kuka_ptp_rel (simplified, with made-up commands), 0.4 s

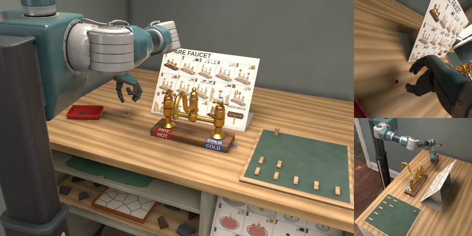R joints 84 7 -109 79 58 -94 131, 578 15 948, -1 -1 -100, 60 -80 0, 34, tips 15 22 124, 23 70 126, 6 72 125, -10 40 66, -22 39 59. Torso joints 803. Base. Camera -636 -498 1512, 87 22 -45, 25 -97 2

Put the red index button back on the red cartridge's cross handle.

PTP_REL {A1 -4.84, A2 -4.39, A3 -1.59, A4 -8.29, A5 -2.39, A6 3.66, A7 -0.60}
GRIP(32.3)
SET_thumb({thumb_x 0.0, thumb_y 1.2, thumb_z 0.0})
SET_index({index_x 0.0, index_y 1.3, index_z 0.0})
SET_torso({t1 1.8})
